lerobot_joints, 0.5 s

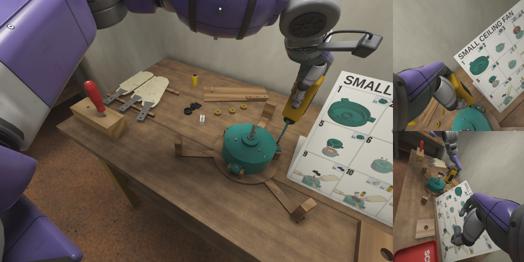R joints 102 75 -42 98 108 -89 -25, 463 -331 321, 0 0 -100, 61 79 0, 16, tips 17 25 106, 17 69 108, 6 44 74, -10 40 66. L joints 135 30 -103 100 72 -62 65, 580 26 230, -1 -5 -100, -98 21 -1, 36, tips 15 -19 125, 21 -71 126, 4 -70 126, -12 -66 122. Torso joints 408. Base. Head 32 47. Camera 162 43 488, 58 36 -73, 53 -85 0
{"right_j1.pos": 101.6, "right_j2.pos": 74.7, "right_j3.pos": -42.2, "right_j4.pos": 98.4, "right_j5.pos": 108.0, "right_j6.pos": -89.0, "right_j7.pos": -25.4, "right_grip.pos": 16, "right_thumb_x.pos": 16.7, "right_thumb_y.pos": 25.3, "right_thumb_z.pos": 106.2, "right_index_x.pos": 17.3, "right_index_y.pos": 68.7, "right_index_z.pos": 107.9, "right_middle_x.pos": 6.3, "right_middle_y.pos": 43.5, "right_middle_z.pos": 74.0, "right_ring_x.pos": -9.9, "right_ring_y.pos": 40.5, "right_ring_z.pos": 66.0, "left_j1.pos": 134.9, "left_j2.pos": 30.4, "left_j3.pos": -102.6, "left_j4.pos": 99.5, "left_j5.pos": 71.6, "left_j6.pos": -62.1, "left_j7.pos": 65.3, "left_grip.pos": 38, "left_thumb_x.pos": 15.3, "left_thumb_y.pos": -19.1, "left_thumb_z.pos": 124.7, "left_index_x.pos": 20.7, "left_index_y.pos": -70.6, "left_index_z.pos": 125.6, "left_middle_x.pos": 4.4, "left_middle_y.pos": -70.3, "left_middle_z.pos": 125.7, "left_ring_x.pos": -11.5, "left_ring_y.pos": -65.8, "left_ring_z.pos": 121.9, "t1.pos": 408.1, "forward.pos": 0.0, "left.pos": 0.0, "turn_left.pos": 0.0, "pan.pos": 32.3, "tilt.pos": 47.0}

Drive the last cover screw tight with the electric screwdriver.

{"right_j1.pos": 101.1, "right_j2.pos": 74.9, "right_j3.pos": -42.5, "right_j4.pos": 98.6, "right_j5.pos": 108.0, "right_j6.pos": -88.5, "right_j7.pos": -25.6, "right_grip.pos": 17, "right_thumb_x.pos": 16.6, "right_thumb_y.pos": 25.3, "right_thumb_z.pos": 106.1, "right_index_x.pos": 17.3, "right_index_y.pos": 68.6, "right_index_z.pos": 107.9, "right_middle_x.pos": 6.3, "right_middle_y.pos": 43.1, "right_middle_z.pos": 73.6, "right_ring_x.pos": -9.9, "right_ring_y.pos": 40.5, "right_ring_z.pos": 66.1, "left_j1.pos": 135.9, "left_j2.pos": 11.0, "left_j3.pos": -105.2, "left_j4.pos": 84.9, "left_j5.pos": 74.8, "left_j6.pos": -96.7, "left_j7.pos": 120.8, "left_grip.pos": 22, "left_thumb_x.pos": 15.4, "left_thumb_y.pos": -45.1, "left_thumb_z.pos": 117.7, "left_index_x.pos": 20.2, "left_index_y.pos": -55.6, "left_index_z.pos": 121.6, "left_middle_x.pos": 4.6, "left_middle_y.pos": -62.5, "left_middle_z.pos": 123.4, "left_ring_x.pos": -11.4, "left_ring_y.pos": -62.4, "left_ring_z.pos": 121.1, "t1.pos": 411.1, "forward.pos": 0.2, "left.pos": 0.1, "turn_left.pos": 0.0, "pan.pos": 32.3, "tilt.pos": 47.0}
